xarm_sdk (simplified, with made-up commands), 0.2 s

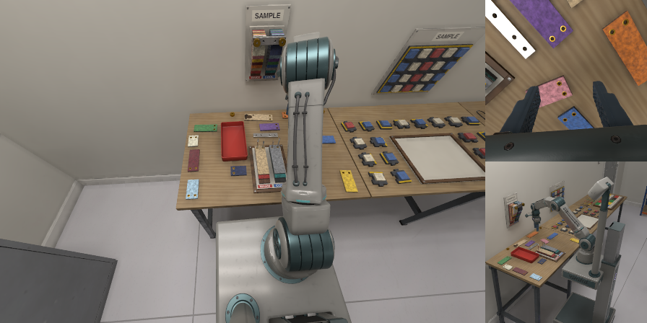R 646 -143 141, -2 -1 -100, 79 -61 -1, 59. Base. Head -5 56. Camera -6 144 695, 56 -5 -83, -9 -100 0
arm.set_servo_cartesian([646.1, -142.6, 140.7, -179.7, 1.1, 52.6])
arm.set_gripper_position(456)
base.move(0.0, 0.0, 0.0)
head.move(-4.9, 56.0)

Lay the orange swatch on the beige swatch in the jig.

arm.set_servo_cartesian([698.7, -169.8, 113.6, -180.2, -2.5, 68.1])
base.move(-0.1, 0.0, 0.0)
